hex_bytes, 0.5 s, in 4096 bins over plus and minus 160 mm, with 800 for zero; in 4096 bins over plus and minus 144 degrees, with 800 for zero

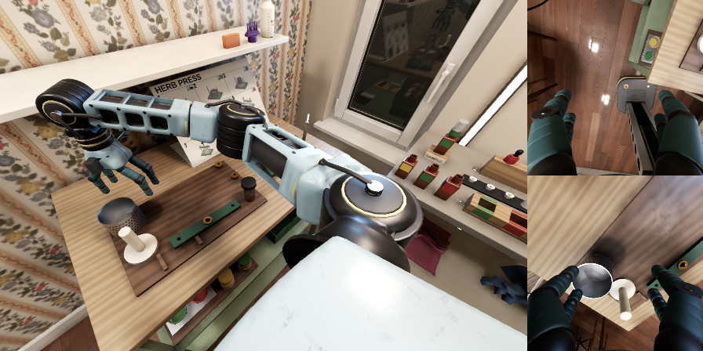R -342 399 344, 1 100 0, 100 -1 -6, 96, tips 19 -56 131, 19 56 131, -19 56 131, -19 -56 131. L -410 305 -92, 0 100 0, 56 0 83, 112, tips 19 66 131, 19 -66 131, -19 -66 131, -19 66 131. Base. Head -56 47. Camera 551, 0 73 69, 100 0 0

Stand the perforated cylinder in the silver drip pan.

6E567A94E7FE8057F52398008008008008008008008008008008008007FF7F8801800800800000800800800800800800800800800800800800800800800800800
